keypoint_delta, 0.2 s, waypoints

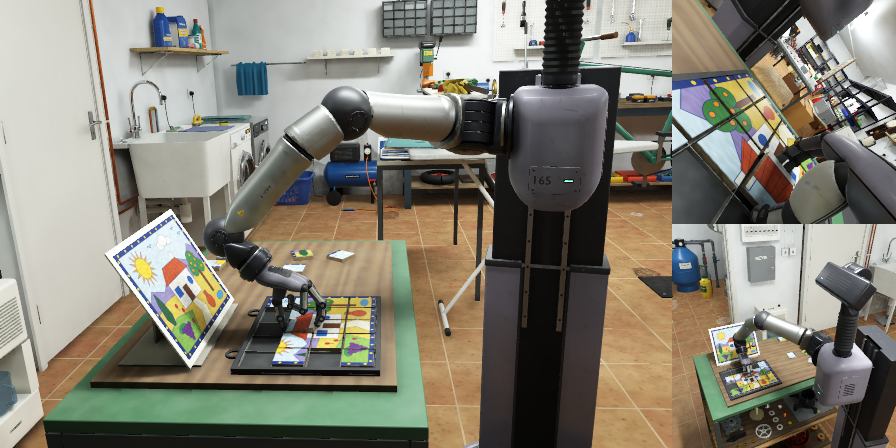R -76 430 908, 16 98 -8, 98 -17 -11, 46, tips 12 9 105, 20 67 105, 5 67 105, -8 36 47. Base. Camera 1266, -1 27 96, 100 4 0

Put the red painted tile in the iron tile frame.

R501502500517498499487502502t501510499i499497500m500496499r500500500 B500500500
